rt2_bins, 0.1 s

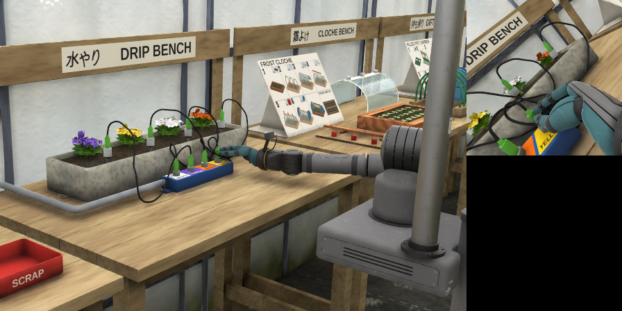R 659 -85 64, 71 71 -3, 70 -71 -7, 0, tips 13 34 103, 21 44 106, 6 47 105. Base. Camera -525 1420 580, 58 -77 -26, -79 -61 3

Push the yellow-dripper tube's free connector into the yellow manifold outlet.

0 128 128 128 128 128 128 187 127 125 128 128 132 128 128 130 128 128 128 128
